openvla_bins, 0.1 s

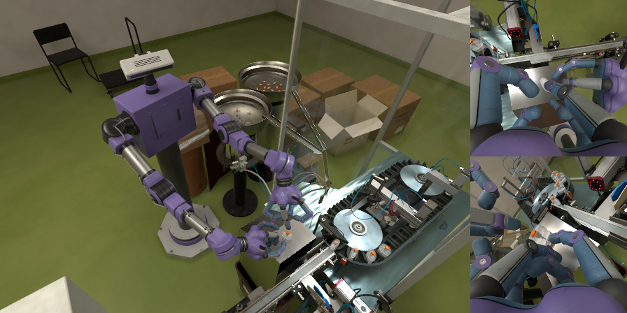R 197 356 1113, 89 6 46, -35 74 58, 0, tips 0 22 148, 15 0 176, 0 -23 103, -59 0 179. L 220 286 1078, 13 97 21, -39 25 -89, 15, tips 0 0 178, 34 0 132, 0 -34 132, -34 0 132. Camera 1089, -2 -71 -71

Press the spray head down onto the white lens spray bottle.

123 127 124 128 128 128 0 128 128 128 129 128 128 128 128 128 128 128 128 128 128 128 128 128 128 20 128 128 128 128 128 128 128 128 128 128 128 128
